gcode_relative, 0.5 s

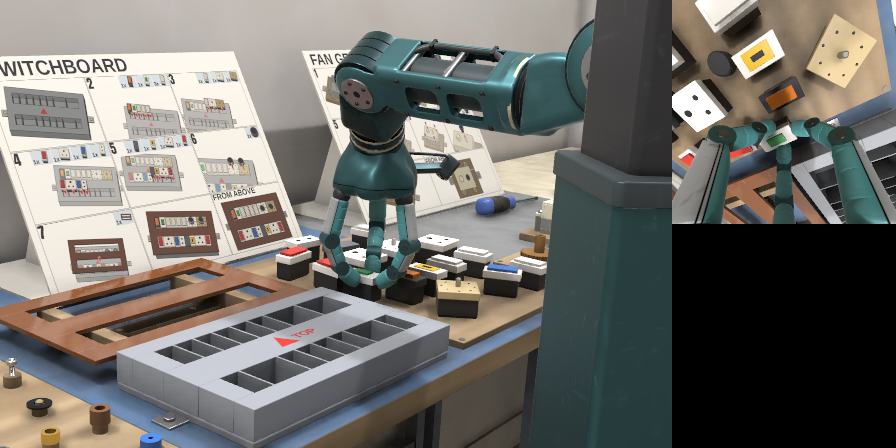R 335 175 38, 1 0 -100, -97 25 0, 22, tips 0 -20 152, 16 9 151, -17 10 152. Base. Camera -674 336 340, 97 -11 -23, -11 -99 4

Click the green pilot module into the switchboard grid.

G91 G1 X-17.8 Y14.8 Z52.2 A0.0 B0.0 C0.0 S7.4
M100 (thumb) 0.0 1.7 -0.6
M100 (index) -1.6 -1.8 -1.4
M100 (middle) 1.8 -1.9 -0.8
